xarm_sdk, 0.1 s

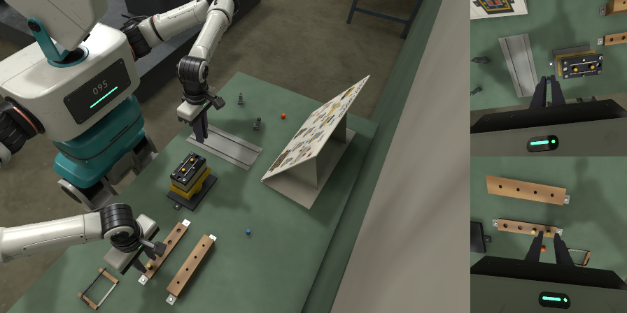R 448 -255 65, 0 0 -100, 0 -100 0, 28. L 373 129 166, 0 1 -100, 0 -100 -1, 12. Base. Camera 781 -351 882, -31 52 -80, 86 52 1
right.set_servo_cartesian([447.5, -255.3, 65.3, 179.8, 0.2, 0.2])
right.set_gripper_position(188)
left.set_servo_cartesian([372.7, 129.4, 166.1, -179.7, 0.1, 0.2])
left.set_gripper_position(80)
base.move(0.0, 0.0, 0.0)

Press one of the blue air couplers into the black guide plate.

right.set_servo_cartesian([446.8, -255.6, 65.9, 180.2, -0.1, 0.1])
left.set_servo_cartesian([367.6, 79.7, 180.4, -180.1, 0.1, 0.2])
left.set_gripper_position(43)
base.move(-0.1, -0.1, 0.0)
